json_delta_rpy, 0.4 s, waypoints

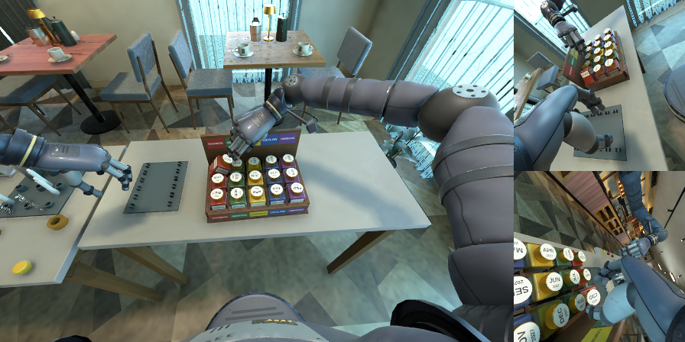R 528 5 151, 11 44 -89, -68 69 26, 42, tips 15 18 124, 24 75 125, 7 75 125, -10 40 66, -21 39 60. L 411 316 175, 0 0 -100, -36 93 0, 42, tips 15 -18 125, 24 -75 125, 7 -76 126, -10 -40 66, -21 -39 60. Base. Head -5 51. Camera 126 -6 553, 63 -5 -78, -9 -100 0

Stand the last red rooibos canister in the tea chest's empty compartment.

{"right": {"position": {"x": 7.2, "y": 29.7, "z": -9.7}, "rotation": {"roll": 4.7, "pitch": -1.4, "yaw": 4.3}, "thumb": {"thumb_x": -0.2, "thumb_y": -0.2, "thumb_z": -0.2}, "index": {"index_x": 0.1, "index_y": -0.9, "index_z": -0.7}, "middle": {"middle_x": -0.1, "middle_y": 0.5, "middle_z": 0.6}, "ring": {"ring_x": -0.1, "ring_y": 0.0, "ring_z": -0.2}, "little": {"little_x": 0.4, "little_y": 0.0, "little_z": 0.1}}, "left": {"position": {"x": 0.0, "y": -0.1, "z": -0.1}, "thumb": {"thumb_x": 0.1, "thumb_y": -0.3, "thumb_z": 0.0}, "index": {"index_x": 0.0, "index_y": 0.7, "index_z": 0.0}, "middle": {"middle_x": 0.1, "middle_y": 0.5, "middle_z": -0.1}, "ring": {"ring_x": 0.0, "ring_y": 0.0, "ring_z": -0.5}, "little": {"little_x": 0.3, "little_y": 0.1, "little_z": 0.1}}, "head": {"pan": 0.1, "tilt": -0.1}}
